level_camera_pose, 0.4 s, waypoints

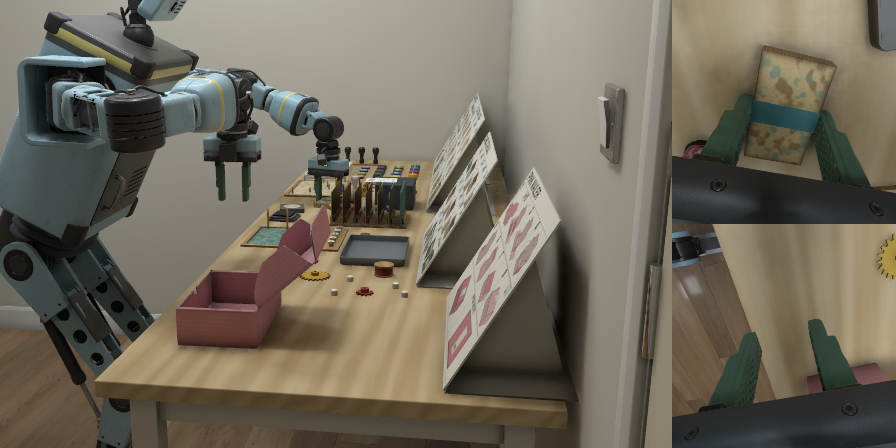R -213 361 1701, 0 100 -1, 99 0 -15, 40. L -22 517 2371, -1 100 0, -90 0 43, 50. Base. Camera 533, 0 24 97, 100 0 0
R447590675500600499599500485040 L495629843499600500410500543050 B500500500

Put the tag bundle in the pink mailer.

L495626843499600500410500543044
